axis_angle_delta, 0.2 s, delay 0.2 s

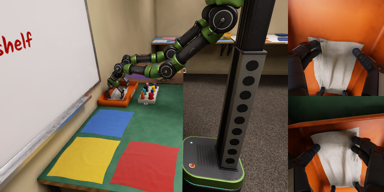R 763 -103 21, -1 0 -100, -100 0 1, 71, tips 0 -45 145, 12 42 146, -12 42 146. L 743 87 21, -1 0 -100, 100 6 -1, 76, tips 0 47 145, 12 -46 146, -12 -46 146. Base. Camera 251 1170 614, 22 -86 -46, -97 -22 -6

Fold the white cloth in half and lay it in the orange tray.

right position: -0.5 -0.1 -0.3; gripper: 8.8; thumb: 0.0 -0.8 0.0; index: 0.0 1.1 0.0; middle: 0.0 1.0 0.0
left position: -0.3 0.0 -0.3; rotation: 0.07 0.99 0.10 0.3; gripper: 9.0; thumb: 0.0 0.9 0.0; index: 0.0 -0.4 0.1; middle: 0.0 -0.7 0.0
base: 0.0 0.0 0.0
